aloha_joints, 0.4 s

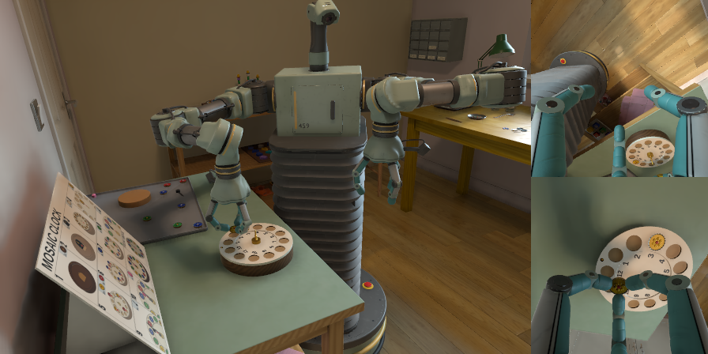R joints 86 33 -83 92 -132 117 88, 537 -168 887, -1 0 -100, -36 93 0, 22, tips 0 -20 132, 16 8 132, -17 8 132. L joints 104 45 -95 122 -114 108 68, 410 188 947, 0 0 -100, 90 44 0, 80, tips 0 48 147, 42 -24 147, -41 -24 146. Torso joints 295. Base. Camera 1308 112 1368, -89 -22 -39, -21 97 -6
[1.815, 0.782, -1.657, 2.131, -1.981, 1.881, 1.195, 0.56, 0.000, 0.048, 0.147, 0.042, -0.024, 0.147, -0.041, -0.024, 0.146, 1.508, 0.570, -1.451, 1.597, -2.301, 2.039, 1.537, 0.15, 0.000, -0.020, 0.132, 0.016, 0.008, 0.132, -0.017, 0.008, 0.132, 0.295, 0.000, 0.000, 0.000]

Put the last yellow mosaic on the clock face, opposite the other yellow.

[1.815, 0.782, -1.656, 2.132, -1.981, 1.881, 1.197, 0.56, 0.000, 0.048, 0.146, 0.041, -0.024, 0.147, -0.041, -0.023, 0.146, 1.479, 0.313, -1.481, 1.355, -2.320, 1.971, 1.495, 0.05, 0.000, -0.019, 0.131, 0.013, 0.008, 0.131, -0.014, 0.007, 0.130, 0.295, 0.000, 0.000, 0.000]
